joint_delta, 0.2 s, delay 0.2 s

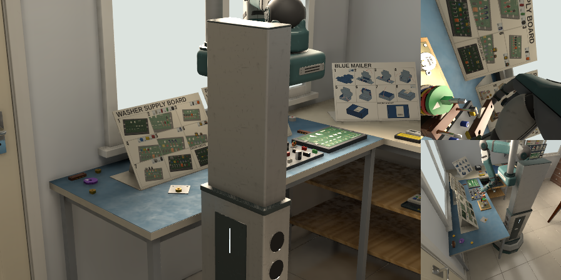R joints -58 76 126 -71 -48, 279 327 949, 55 5 -83, -8 100 1, 43, tips 15 8 125, 15 86 125, 6 45 63. Torso joints 942. Base. Camera -1331 -1189 1625, 64 70 -31, 73 -68 -1

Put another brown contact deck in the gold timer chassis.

R506524486482487484t501510500i501490500m500500500 B500500500
